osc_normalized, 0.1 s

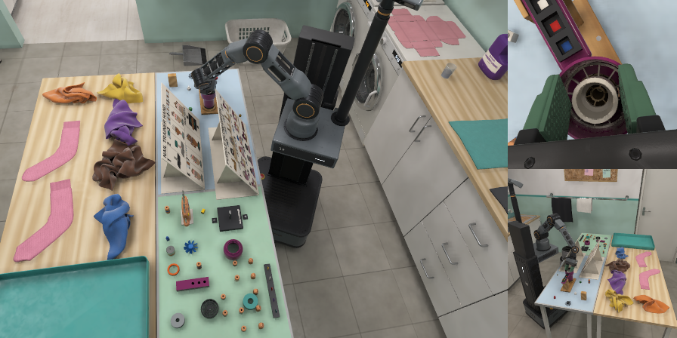R -48 -497 140, -57 -6 -82, -10 99 -1, 46. Base. Camera 1155 18 1347, -55 -11 -83, -29 95 7

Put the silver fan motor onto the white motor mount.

[0.000, 0.000, 0.034, 0.000, 0.000, 0.000, -0.17, 0.000, 0.000, 0.000]
